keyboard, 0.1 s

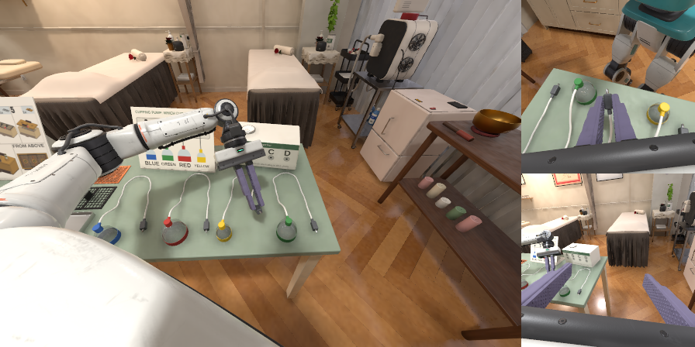R 456 129 2, -29 27 92, 95 23 23, 128. L -12 402 287, 32 73 -61, -89 0 -46, 15. Base. Head 26 45. Camera 1284, 0 70 71, 100 0 0

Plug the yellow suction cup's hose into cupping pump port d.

L> d4 r6 w7 q7 x15
